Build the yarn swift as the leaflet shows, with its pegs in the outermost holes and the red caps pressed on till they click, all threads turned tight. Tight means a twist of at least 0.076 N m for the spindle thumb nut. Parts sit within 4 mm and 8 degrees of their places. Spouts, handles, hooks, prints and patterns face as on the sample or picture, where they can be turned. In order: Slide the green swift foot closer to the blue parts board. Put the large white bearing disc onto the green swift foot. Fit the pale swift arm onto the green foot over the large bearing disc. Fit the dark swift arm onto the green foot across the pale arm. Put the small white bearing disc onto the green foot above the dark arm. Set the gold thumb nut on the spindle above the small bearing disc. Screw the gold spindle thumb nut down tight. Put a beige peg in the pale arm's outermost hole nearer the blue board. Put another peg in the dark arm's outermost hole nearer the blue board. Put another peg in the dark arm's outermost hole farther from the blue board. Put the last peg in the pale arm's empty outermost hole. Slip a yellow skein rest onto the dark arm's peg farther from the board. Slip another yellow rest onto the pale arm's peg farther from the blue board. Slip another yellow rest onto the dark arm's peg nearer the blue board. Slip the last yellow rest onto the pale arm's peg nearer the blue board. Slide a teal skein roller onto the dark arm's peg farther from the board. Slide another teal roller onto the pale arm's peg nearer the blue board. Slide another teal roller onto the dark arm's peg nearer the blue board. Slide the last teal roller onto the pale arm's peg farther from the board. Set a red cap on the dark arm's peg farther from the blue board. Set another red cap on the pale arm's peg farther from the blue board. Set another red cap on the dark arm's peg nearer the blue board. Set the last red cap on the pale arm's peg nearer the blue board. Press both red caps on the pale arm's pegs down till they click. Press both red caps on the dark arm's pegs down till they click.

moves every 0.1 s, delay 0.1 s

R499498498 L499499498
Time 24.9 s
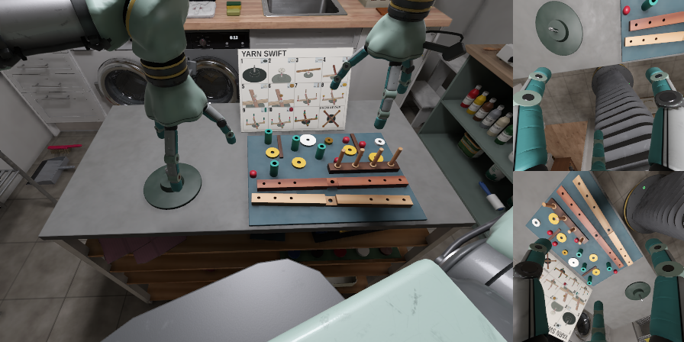C550 R558573359500600500408500460142t500418647i571541647m429541647e604503306 L466584331500600500592500540142t500582647i571459647m429459647e409524289 E476550

R500498498
R501498498
R504499497500501501500
R507499495
R511499493500502502500
R514500491500502503500
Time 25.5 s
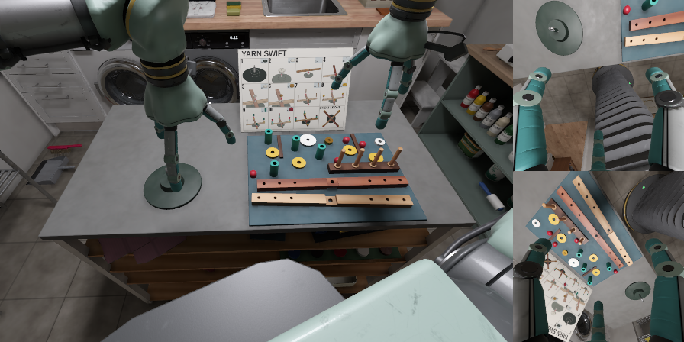C550 R558573359499600500408499460142t500418647i571541647m429541647e605504305 L466584331500600500592500540142t500582647i571459647m429459647e409524289 E476550

R516501490499503504500
R518502488499503505500
R519504486499503505500
R519506484498503506500
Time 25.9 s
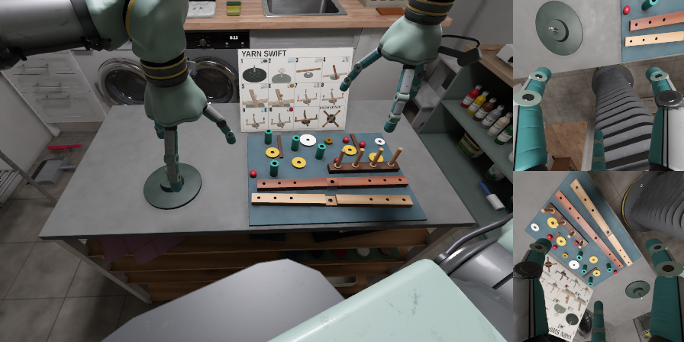C550 R563573357496600499407496463142t500418647i571541647m429541647e610507302 L466584331500600500592500540142t500582647i571459647m429459647e409524289 E476550

R517509483498502507500
R515512482497502509500e526534487
R511515481497501510500e526540488
R507518480497500511500e525546490
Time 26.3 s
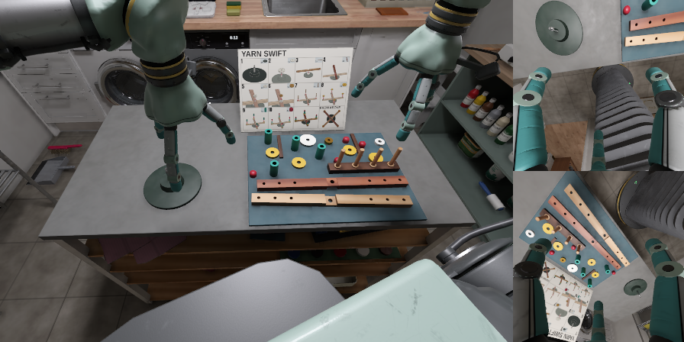C550 R568576352488599498407488465142t500418647i571541647m429541647e618514297 L466584331500600500592500540142t500582647i571459647m429459647e409524289 E476550

R500520480497498511500e521550494
R494522480496495512500e517553498
R486523481496493512500e512555503
R478523481496491513500e508556506
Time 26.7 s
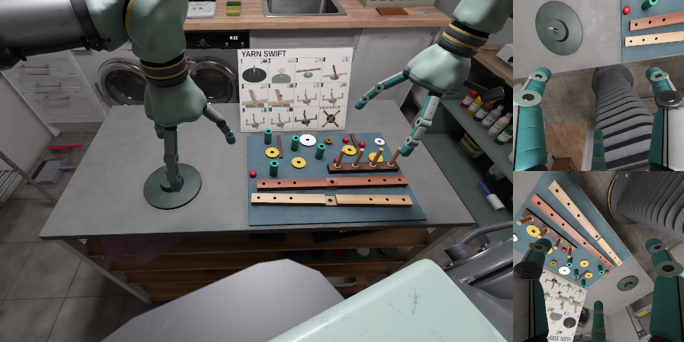C550 R569582347477597494409476465142t500418647i571541647m429541647e625529294 L466584331500600500592500540142t500582647i571459647m429459647e409524289 E476550

R470522482497489513500e503557512
R462519483498486513500e497561518
R455516484498483513500e489560526
R449512485499481512500e482557531
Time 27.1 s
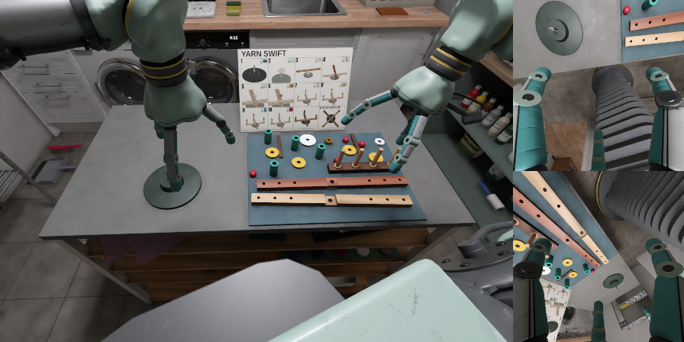C550 R561589342465593488417463457142t500418647i571541647m429541647e627545296 L466584331500600500592500540142t500582647i571459647m429459647e409524289 E476550

R447508487501480511500e475551535
R448504490503479508500e472539537
R453501493504479506500e470527537
R459499497505480503500e471514535
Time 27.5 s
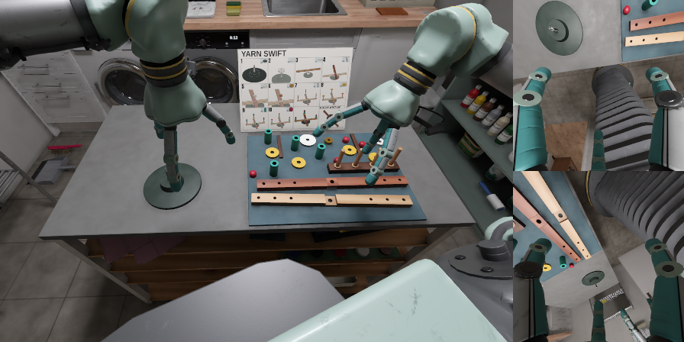C550 R544593338457588479435454440142t500418647i571541647m429541647e619563307 L466584331500600500592500540142t500582647i571459647m429459647e409524289 E476550

R465498500506481501500e472504533
R470497502507482499500e473496531 L500498498
R473496503508483498500e475491528
R475494504508483497500e474487528
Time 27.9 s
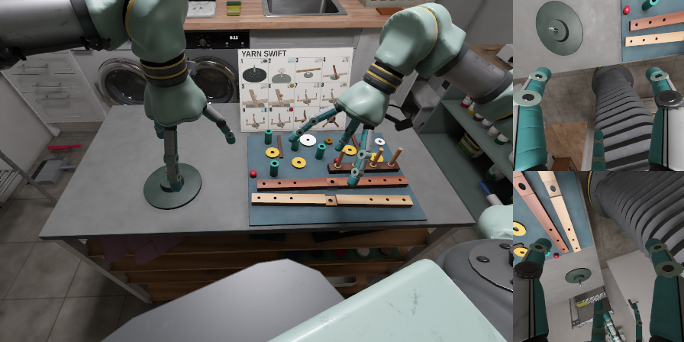C550 R535593338460588476447456427142t500418647i571541647m429541647e613564314 L466584331500600500592500540142t500582647i571459647m429459647e409524289 E476550

R477493504509484496500e475482526
R479492505509484495500e476479524
R481491505509485494500e477476522
R484489505509486493500e478474520
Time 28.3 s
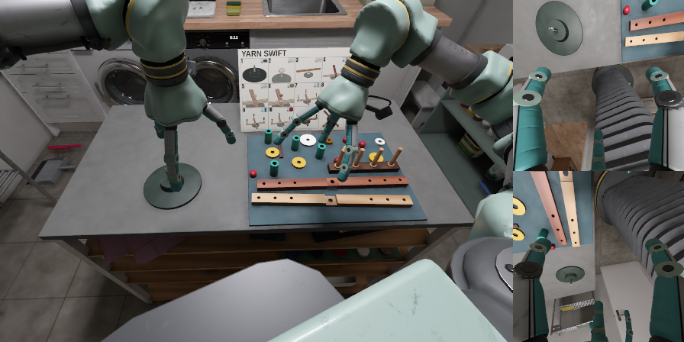C550 R527591340468592478461466415142t500418647i571541647m429541647e605558324 L466584331500600500592500540142t500582647i571459647m429459647e409524289 E476550

R487489505509487492500e479472518 Le501502501
R489488506510488492500e480472515
R492488506510488492500e480470513
R494487506509489492500e484471510
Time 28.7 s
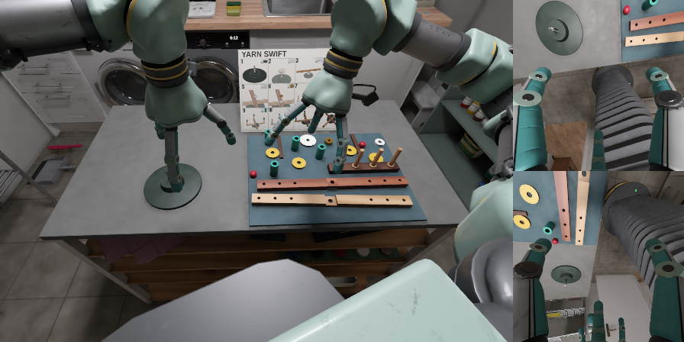C550 R524589342479596483471477407142t500418647i571541647m429541647e599549328 L466584331500600500592500540142t500582647i571459647m429459647e409524289 E476550

R496487506509490492500e484469508
R498487507508492492500e486471506
R499487507508493492500e486472505
R500488506507494492500e488476504
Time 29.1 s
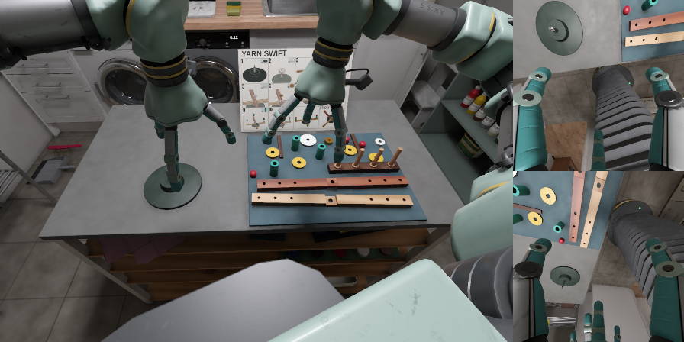C550 R523586344487599489479486403142t500418647i571541647m429541647e596542330 L466584331500600500592500540142t500582647i571459647m429459647e410524289 E476550

R501488505507495493500e490477502
R502489504506496494500e491479501
R502490504505497495500e493482500
R502492503504497496500e494485500
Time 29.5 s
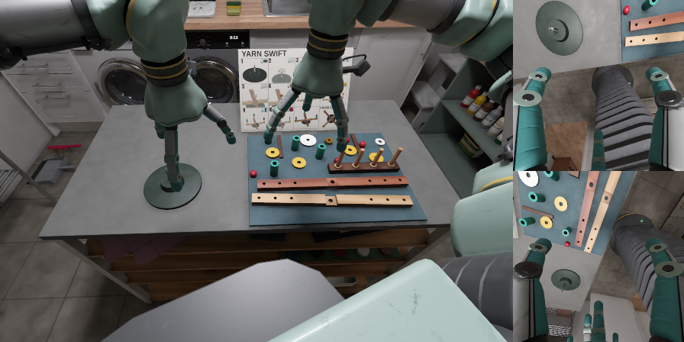C550 R524582347496600496484496401142t500418647i571541647m429541647e593534330 L466584331500600500592500540142t500582647i571459647m429459647e410524289 E476550

R502493502503498496500
R501495501502498497500
hold
hold
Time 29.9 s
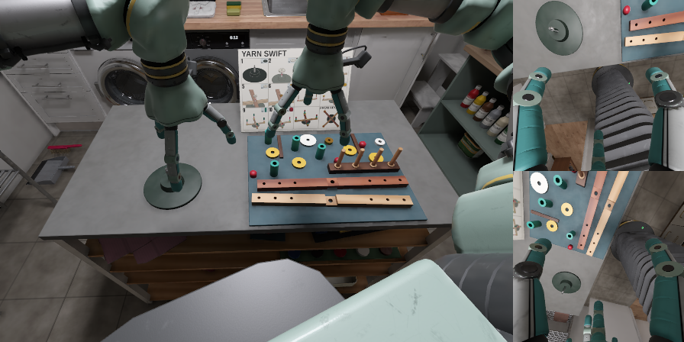C550 R524581348499600499486499401142t500418647i571541647m429541647e592531330 L467584331500600500592500540142t500582647i571459647m429459647e410524289 E476550

hold
R500498498501500500500
hold
B502500500
B509498502
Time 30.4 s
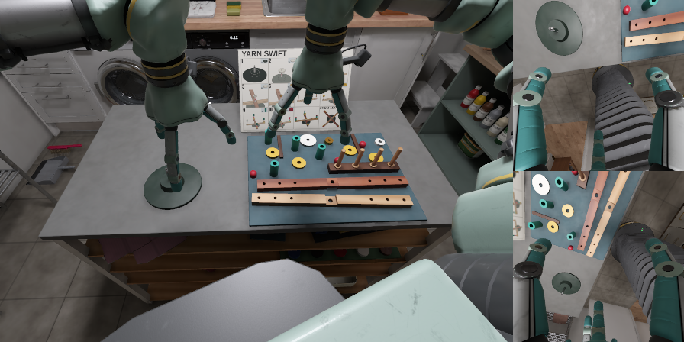C550 R524580348500600500487500401142t500418647i571541647m429541647e592531330 L467584331500600500592500540142t500582647i571459647m429459647e410524289 E476550

B521495505
B533493508
B542491510
B545491510
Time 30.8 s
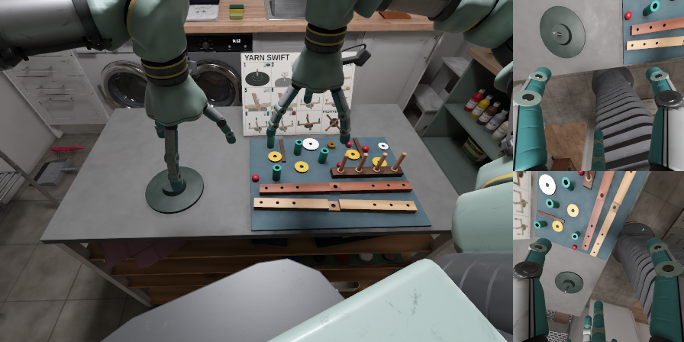C550 R524580350500600501487501401142t500418647i571541647m429541647e591531334 L466583332500600500592500540142t500582647i571459647m429459647e409525293 E476550

R498499501 B543491510
B536493508
B525494506
B512497503
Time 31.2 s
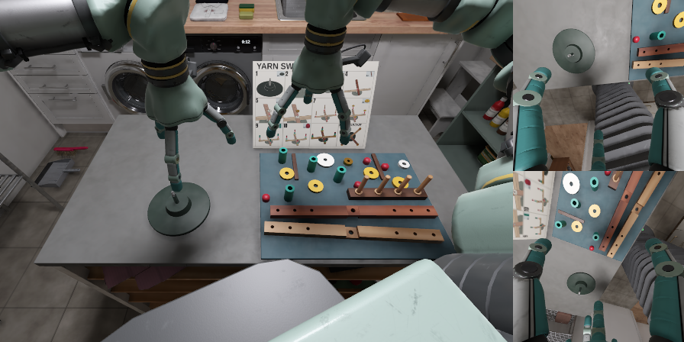C551 R524581348500600499487499401142t500418647i571541647m429541647e592530328 L467585330500600499592500540142t500582647i571459647m429459647e410524287 E476550

hold
hold
hold
hold
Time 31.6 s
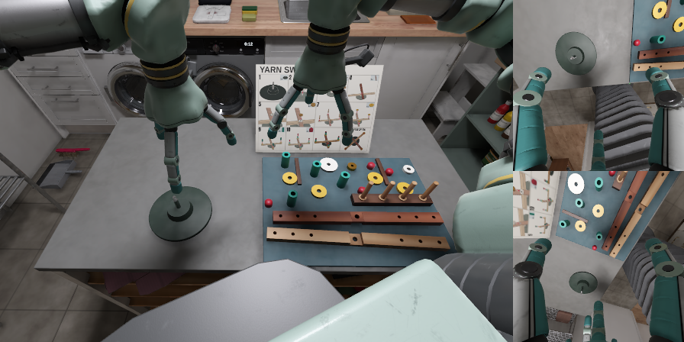C550 R525580347500600500487500401142t500418647i571541647m429541647e592530330 L467583330500600500592500540142t500582647i571459647m429459647e409524289 E476550

hold
hold
hold
hold
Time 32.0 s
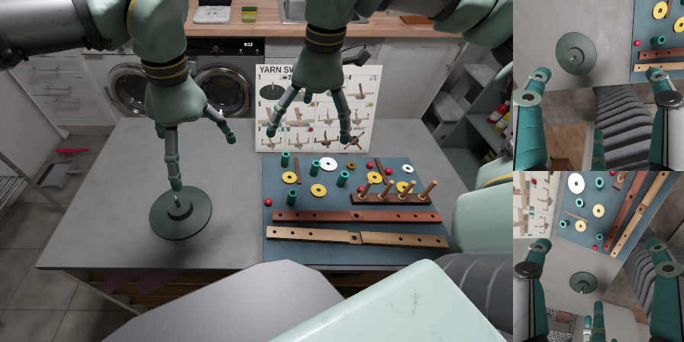C550 R524581349500600500487500401142t500418647i571541647m429541647e592531330 L466584331500600499592500540142t500582647i571459647m429459647e410524289 E476550

hold
hold
hold
hold
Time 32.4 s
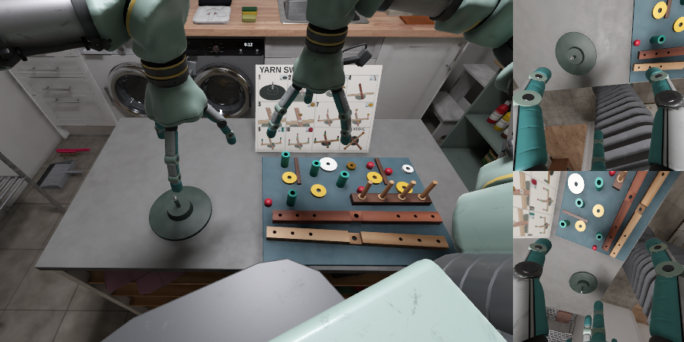C550 R524580348500600500487500401142t500418647i571541647m429541647e592531330 L467584331500600500592500540142t500582647i571459647m429459647e409524290 E476550

hold
hold
hold
hold
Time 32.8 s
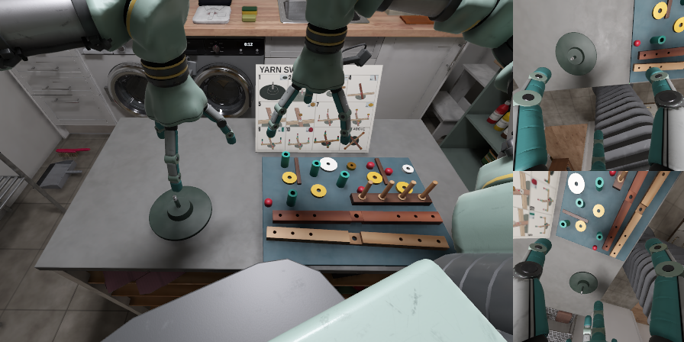C550 R524580348500600500487500401142t500418647i571541647m429541647e592531330 L467584331500600500592500540142t500582647i571459647m429459647e410524289 E476550

hold
hold
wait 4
Rt500503500i497498500m503498500 L498498498t500497500i497502500m503502500
Rt500512500i490494500m510494500 L497497499t500488500i490506500m510506500
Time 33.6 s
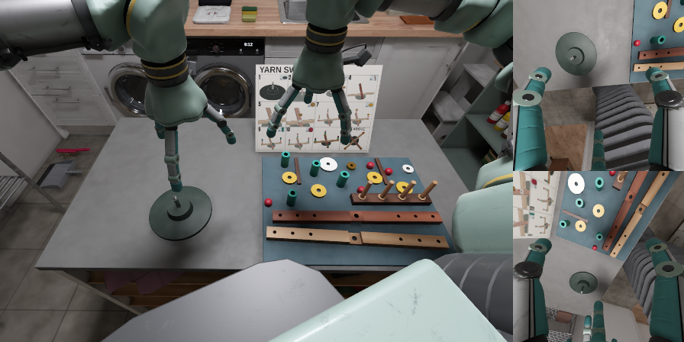C550 R524580348500600500487500401142t500418647i571541647m429541647e592531330 L466584331500600500592500540142t500582647i571459647m429459647e410524289 E476550

Ri490494500m510494500 L496496500t500488500i490506500m510506500
Rt500510499i491495499m509495499 L495496500t500490500i491505500m509505500
Rt500506500i491495500m509495500 L492500501t500494500i490505500m510505500
Rt500505500i490495500m510495500 L490506502t500495500i490505500m510505500
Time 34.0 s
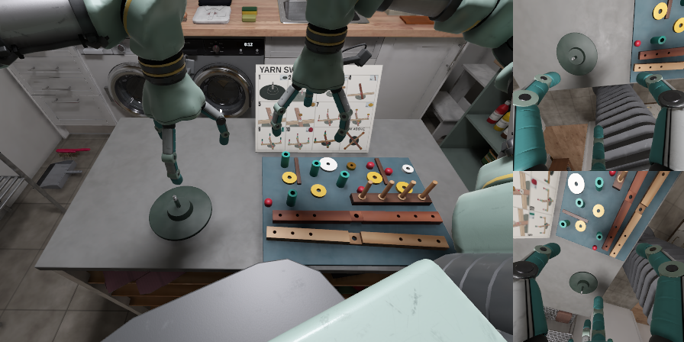C550 R524580348500600500487500401116t500433647i557533647m443533647e592531330 L465583331500600500592500540117t500567647i557467647m443467647e409524289 E476550

Rt500505500i490494500m510494500 L487512504t500495500i491506500m509506500
Rt500507500i490494500m510494500 L485517505t500494500i491506500m509506500
Rt500508500i490494500m510494500 L483520505t500493500i490506500m510506500
Rt500508500i490494500m510494500 L482522505t500492500i490505500m510506500
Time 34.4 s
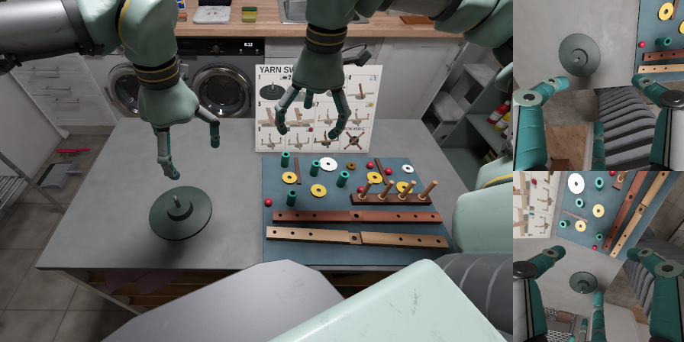C550 R524580348500600500487500401095t500440647i546527647m454527647e592531330 L462587333500600500592500540097t500561647i547473647m453473647e407526289 E476550

Rt500508500i490494500m510494500 L481524505t500491500i490506496m510506496
Rt500509500i490494500m510494500 L481525506t500491499i490506491m510506491
Rt500509500i489494500m511494500 L481526506t500492500i490506488m511506487
Rt500511500i489494500m511494500 L482527506t500490497i490506490m510506490
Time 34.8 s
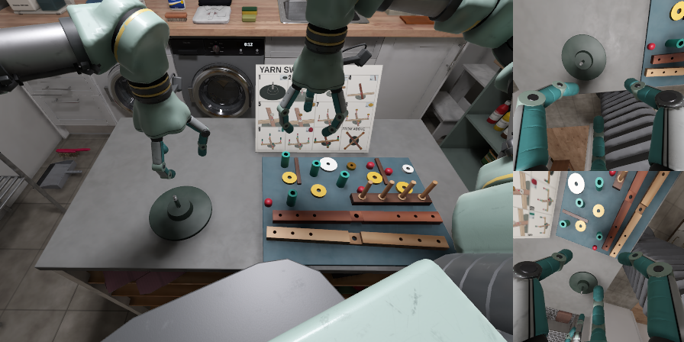C550 R524580348500600500487500401070t500450647i534520647m466520647e592531330 L457594335500600500592500540068t500550646i533481641m467481641e404530288 E476550

Rt500512500i489494500m511494500 L482528506t500488492i490506494m510505494
Rt500512500i494496500m506496500 L483529505t500488489i491505498m509505498
Rt500512500i495497500m505497500 L483528505t500488489m505503499
Rt500513500i496498500m504498500 L484529504t500490494i495503500m505503500
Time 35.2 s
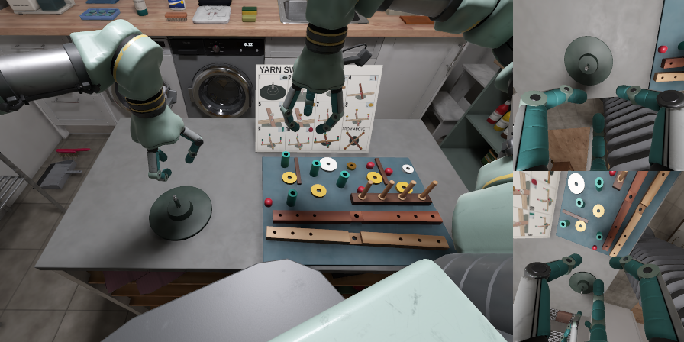C550 R524580348500600500487500401041t500467647i523513647m477513647e592531330 L451604337500600499592500540038t500533636i521488633m479488633e401537288 E476550

Rt500504499i494496498m506496498 L485529504t500493497i495503499m504503500
Rt500513495i481489491m519489491 L487530503t500495499
Rt500504499i496498499m504498499 L488530503t500495500i498501500m502501500
Rt500511497i490494495m510494495 L489531503t500496500
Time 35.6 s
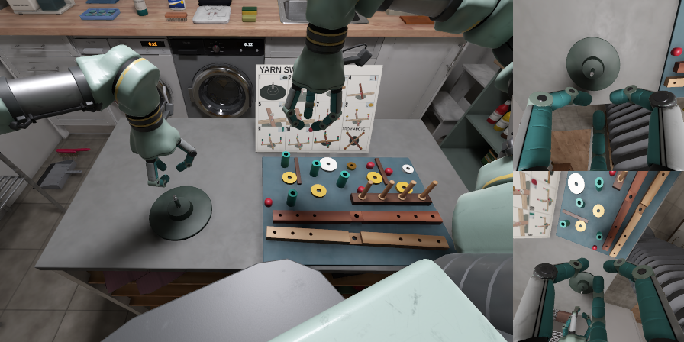C550 R524580348500600500487500401016t500478644i511506643m489506643e592531330 L447612339500600500592500540027t500525633i517490632m483490633e400541288 E476550

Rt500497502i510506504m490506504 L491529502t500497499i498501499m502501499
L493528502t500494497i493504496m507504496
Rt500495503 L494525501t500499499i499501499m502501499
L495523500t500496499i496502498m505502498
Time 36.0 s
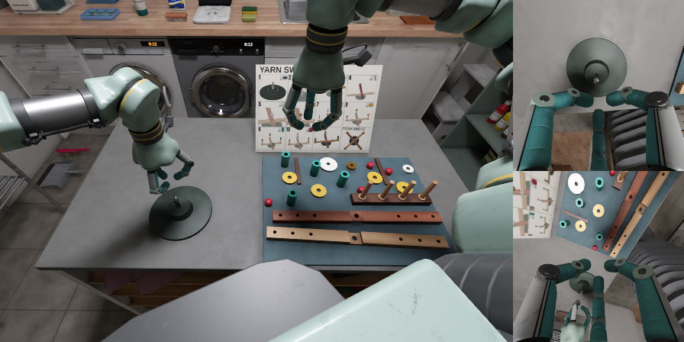C550 R525580348500600500487500401028t500477646i519511646m481511646e592531330 L444622340500600500592500540016t500519631i513493630m487493630e399549288 E476550

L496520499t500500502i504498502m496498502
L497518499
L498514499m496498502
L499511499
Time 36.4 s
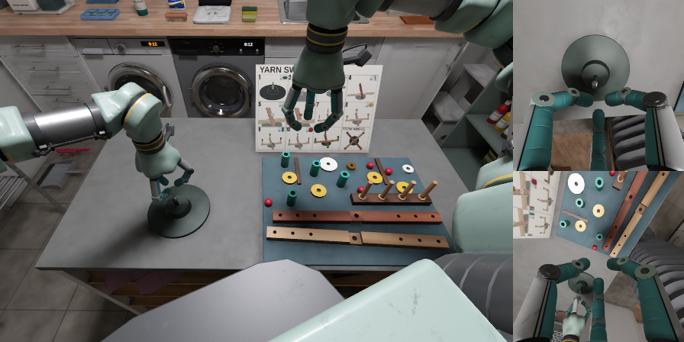C550 R525580348500600500487500401030t500477647i520512646m480512646e592531330 L443628340500600500592500540020t500519632i515491632m484491632e399552288 E476550

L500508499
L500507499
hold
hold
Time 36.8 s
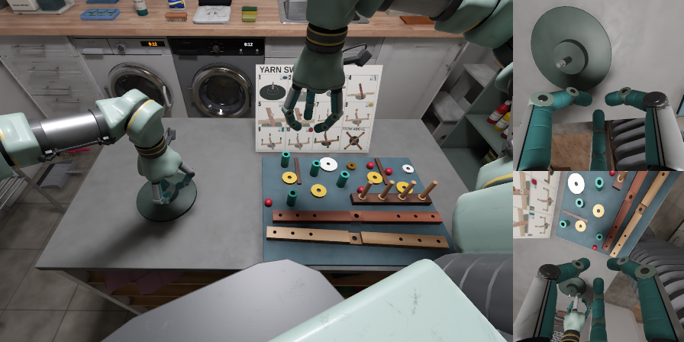C550 R525580348500600500487500401030t500477647i520512646m480512646e592531330 L443631341500600500592500540022t500519633i516491632m484491632e399554288 E476550

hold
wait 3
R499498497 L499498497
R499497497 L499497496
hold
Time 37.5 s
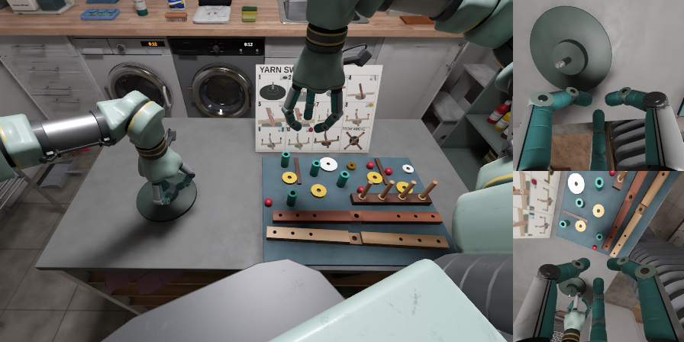C550 R524580348500600500487500401030t500477647i520512646m480512646e592531330 L443631340500600500592500540022t500519633i516491632m484491632e399555288 E476550

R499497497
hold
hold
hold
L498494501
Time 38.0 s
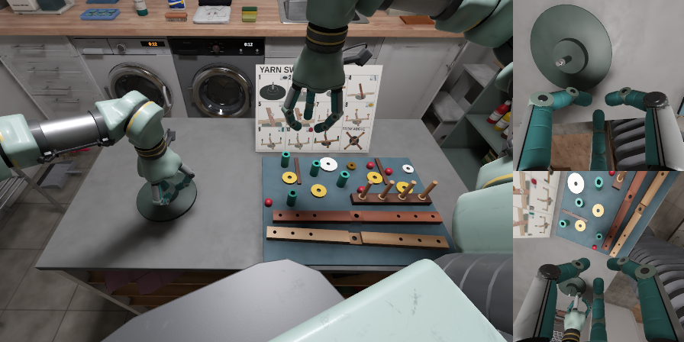C550 R524580348500600500487500401030t500477647i520512646m480512646e592530330 L443631340500600500592500540022t500519633i516491632m484491632e399554288 E476550

L494490504
L484490515
L474493526500499499500
L467499533500498499500
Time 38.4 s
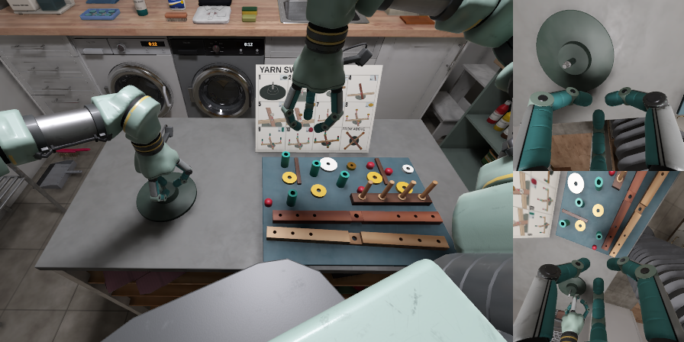C550 R524580348500600500487500401030t500477647i520512646m480512646e592530330 L441629343500600500592500540022t500519633i516491632m484491632e399553288 E476550

L466503534
L473506526501498500500
L481507518
hold
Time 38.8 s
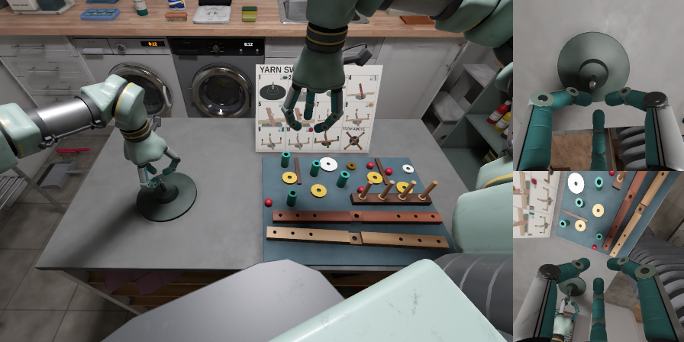C550 R524580348500600500487500401030t500477647i520512646m480512646e592530330 L432630352501600499591500542022t500519633i516491632m484491632e402554290 E476550

hold
hold
hold
hold
L499506499
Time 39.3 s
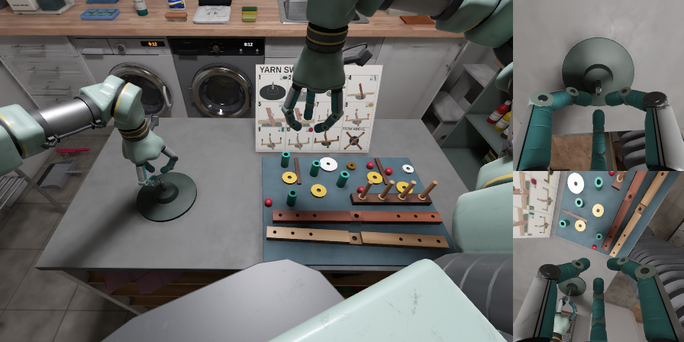C550 R524580348500600500487500401030t500477647i520512646m480512646e592530330 L430631354500600500591500542022t500519633i516491632m484491632e403555290 E476550

L499513499
L500525499
L500534498
L500538498
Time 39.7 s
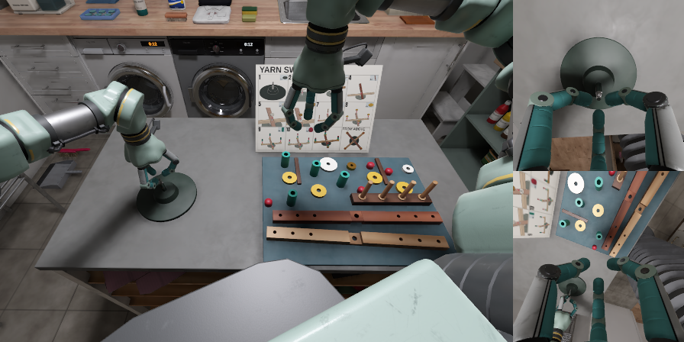C550 R524580348500600500487500401030t500477647i520512646m480512646e592530330 L430636354500600500591500542022t500519633i516491632m484491632e403558291 E476550

L500536498
L499528498
L500520498
hold
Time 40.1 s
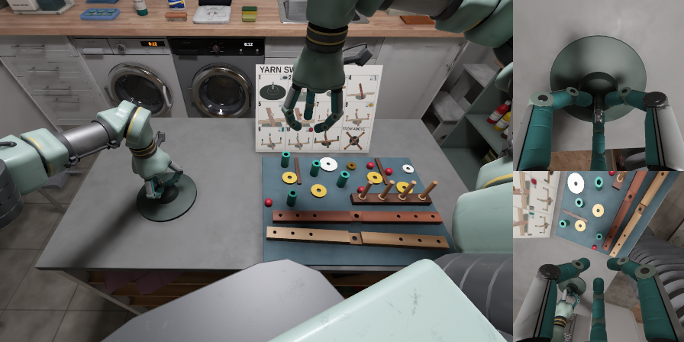C550 R524580348500600500487500401030t500477647i520512646m480512646e592530330 L430646354500600500591500543022t500519633i516491632m484491632e406565291 E476550

L500505498
hold
hold
hold
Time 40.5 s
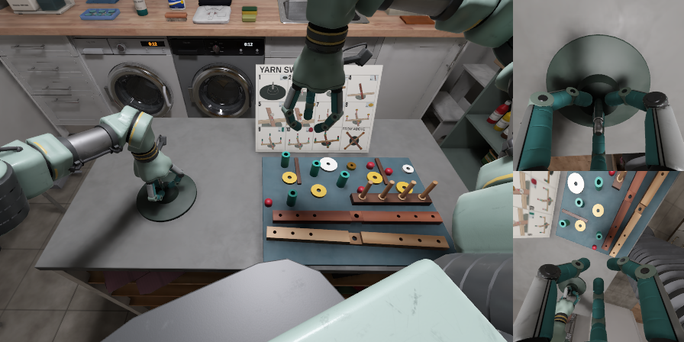C550 R524580348500600500487500401030t500477647i520512646m480512646e592530330 L430649354500600500591500542022t500519633i516491632m484491632e406567291 E476550

hold
Lt500494500i496502500m504502500
hold
Lt500495500i496502500m504502500
Lt500496500i496502500m504502500
Lt500496500i496502500m504502500
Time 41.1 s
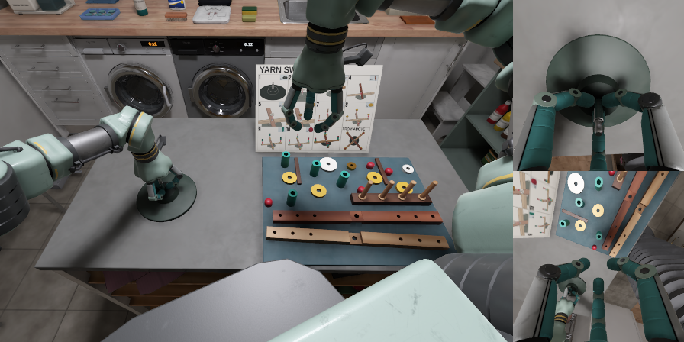C550 R524580348500600500487500401030t500477647i520512646m480512646e592530330 L430649354500600500591500542013t500513633i513493632m487493632e406567291 E476550

Lt500501500i496502500m504503500
Lt500499499i499500499m501501499
Lt500492494i490506492m511506491
Lt500484488i481511482m520511481
Lt500480484i476514475m524514474
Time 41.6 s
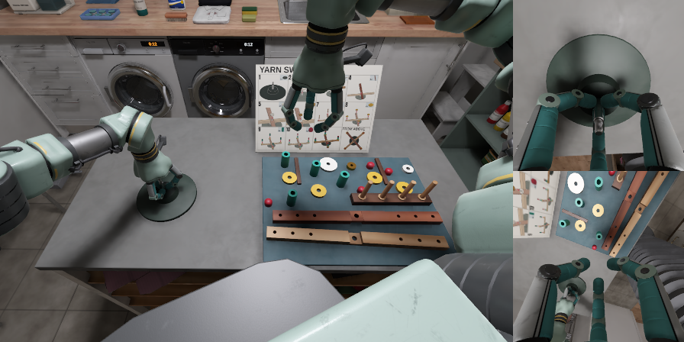C550 R524580348500600500487500401030t500477647i520512646m480512646e592530330 L430649354500600500591500542006t500511632i510495632m490494632e407567291 E476550

L501496498m524514475
L502493497t500483486i478513478m523513477
L507490495t500486490i482511484m519511483
L513487492t500485488i481512481m520512481
L525485487t500483486i478513478m522513478e501496502
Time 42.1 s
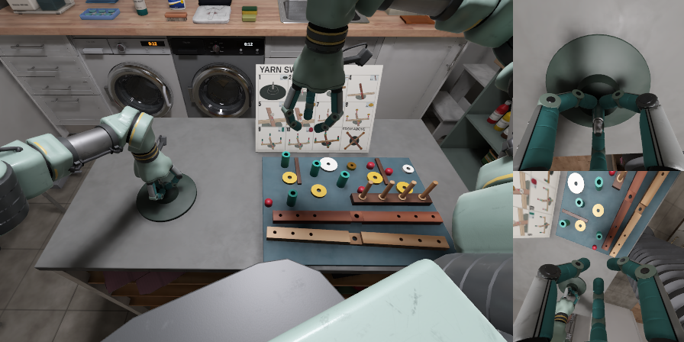C550 R524580348500600500487500401030t500477647i520512646m480512646e592530329 L431649354500600500590500543006t500510632i510494633m491494632e406566290 E476550

L538486480t500482484i476514473m523515474
L548486476i476514474m523514474
L554487474
L553481475t500482483
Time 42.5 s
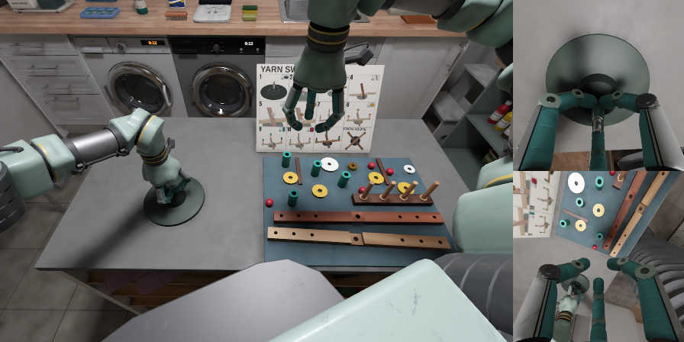C550 R525580347500600500487500401030t500477647i520512646m480512646e593530329 L439648349500600500591500543006t500510633i510494633m491494633e406566290 E476550

L551483476
L543486479
L534494482
L524499486
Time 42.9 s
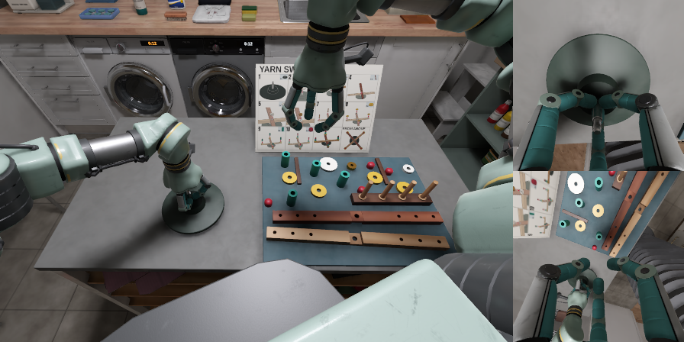C550 R524580347500600500487500401030t500477647i520512646m480512646e592530329 L456646342500600500591500542006t500510633i510494633m491494633e410565292 E476550

L516501490
L509499493
L505497496
L502494497500500500500
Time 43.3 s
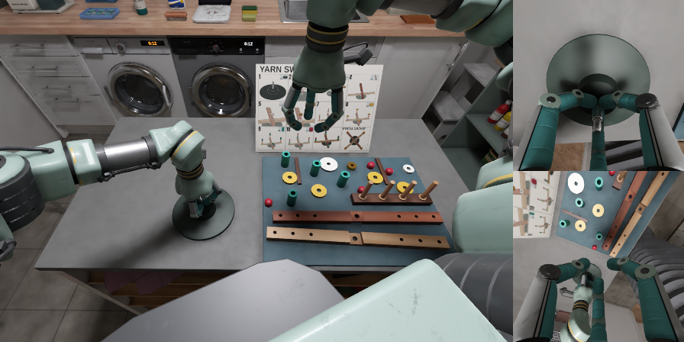C550 R524580347500600500487500401030t500477647i520512646m480512646e592530329 L461648340500600500591500543006t500510633i510494633m491494633e411567292 E476550

hold
hold
R501494499500499500500t500496499i504502500m496502500 L500499498t500486488i480511481m519512481
R503492501500498500500t500488499i511506500m489506500 Lt500495497i492504495m507504495
R509499507500493500500t500483500i515508500m485508500 Lt500501500i501500500m499500500
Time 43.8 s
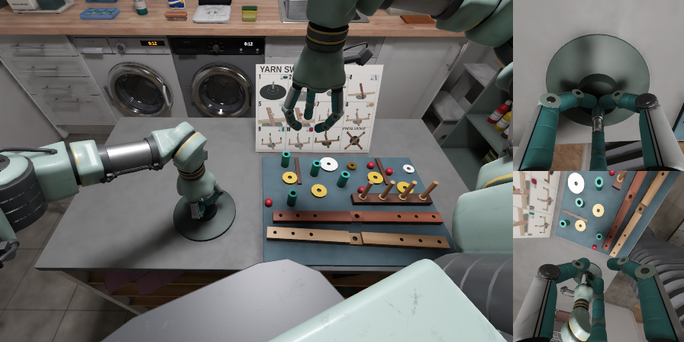C550 R524580347500600500487500401032t500476647i521512646m479512646e592530329 L461648339500600500590500543006t500510633i510494633m491494633e412567293 E476550

R515513514500489500500 L500498497t500502500i502499500m498499500
R520529521500484500500 L500493497t500503499i503499499m498499499
R524540525500482500500 L499485498t500504499i503498499m497498499
R525546527501481500500 L499470498t500507500i506497499m495497500
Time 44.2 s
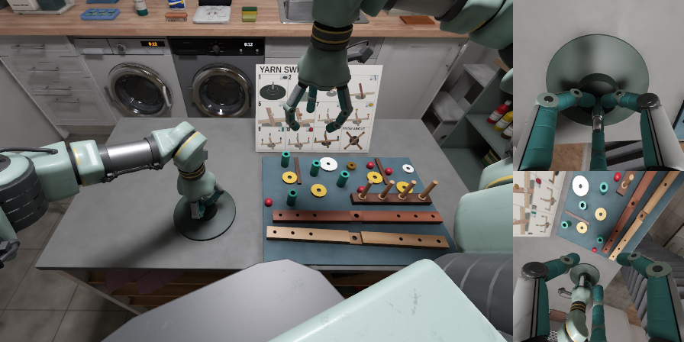C550 R528582352500600500496500400064t500460647i535520646m465520646e594531329 L461648340500600500591500542011t500512633i513493634m489493633e412567294 E476550

R526548527501480500500 L497454497i504497500
R526548526501480500500 L494439494t500503500i502499500m497499500
R526549526501480500500 L489431489
R526549526501480500500 L481428483
